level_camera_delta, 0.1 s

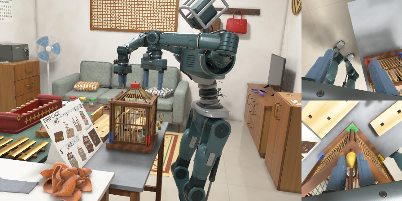R -157 360 1815, 0 100 0, 64 1 77, 19. L 21 257 1314, 0 100 0, -80 0 60, 64. Base. Camera 689, 1 24 97, 100 -5 0

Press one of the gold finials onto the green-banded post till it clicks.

R500500500500500500481 L500500500
